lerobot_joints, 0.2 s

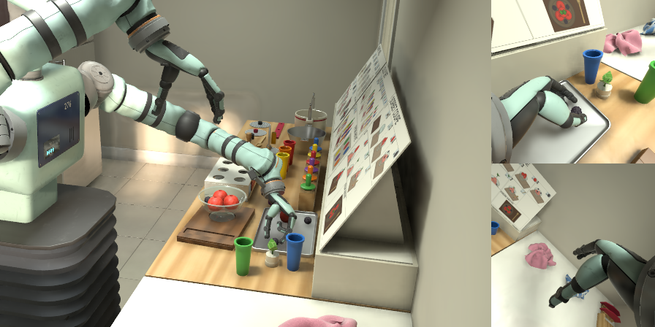R joints 112 85 -67 99 -120 107 -173, 480 -290 463, 0 0 -100, 100 0 0, 81, tips 13 -10 103, 18 89 104, 3 90 105. L joints 52 43 -50 71 104 -49 31, 583 130 29, -23 -59 -78, -97 24 10, 15, tips 12 -20 105, 13 -59 106, 6 -36 62. Torso joints 284. Base. Camera 717 -1072 697, -17 92 -36, 98 19 3
{"right_j1.pos": 112.3, "right_j2.pos": 85.1, "right_j3.pos": -66.9, "right_j4.pos": 99.4, "right_j5.pos": -120.2, "right_j6.pos": 107.2, "right_j7.pos": -172.6, "right_grip.pos": 100, "right_thumb_x.pos": 12.6, "right_thumb_y.pos": -10.4, "right_thumb_z.pos": 103.3, "right_index_x.pos": 17.8, "right_index_y.pos": 89.0, "right_index_z.pos": 104.3, "right_middle_x.pos": 3.4, "right_middle_y.pos": 89.6, "right_middle_z.pos": 105.3, "left_j1.pos": 51.8, "left_j2.pos": 42.8, "left_j3.pos": -49.8, "left_j4.pos": 70.6, "left_j5.pos": 104.3, "left_j6.pos": -49.0, "left_j7.pos": 31.0, "left_grip.pos": 19, "left_thumb_x.pos": 12.5, "left_thumb_y.pos": -19.7, "left_thumb_z.pos": 104.5, "left_index_x.pos": 13.1, "left_index_y.pos": -59.2, "left_index_z.pos": 105.7, "left_middle_x.pos": 5.6, "left_middle_y.pos": -36.0, "left_middle_z.pos": 62.3, "t1.pos": 284.2, "forward.pos": 0.0, "left.pos": 0.0, "turn_left.pos": 0.0}

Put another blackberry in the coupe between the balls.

{"right_j1.pos": 112.2, "right_j2.pos": 85.1, "right_j3.pos": -66.9, "right_j4.pos": 99.4, "right_j5.pos": -120.2, "right_j6.pos": 107.2, "right_j7.pos": -172.5, "right_grip.pos": 100, "right_thumb_x.pos": 12.6, "right_thumb_y.pos": -10.3, "right_thumb_z.pos": 103.3, "right_index_x.pos": 17.8, "right_index_y.pos": 89.0, "right_index_z.pos": 104.3, "right_middle_x.pos": 3.4, "right_middle_y.pos": 89.6, "right_middle_z.pos": 105.3, "left_j1.pos": 55.0, "left_j2.pos": 45.2, "left_j3.pos": -54.8, "left_j4.pos": 76.5, "left_j5.pos": 91.6, "left_j6.pos": -49.0, "left_j7.pos": 41.9, "left_grip.pos": 19, "left_thumb_x.pos": 12.6, "left_thumb_y.pos": -19.2, "left_thumb_z.pos": 104.5, "left_index_x.pos": 13.1, "left_index_y.pos": -59.0, "left_index_z.pos": 105.8, "left_middle_x.pos": 5.6, "left_middle_y.pos": -36.0, "left_middle_z.pos": 62.4, "t1.pos": 284.5, "forward.pos": 0.0, "left.pos": -0.1, "turn_left.pos": 0.0}
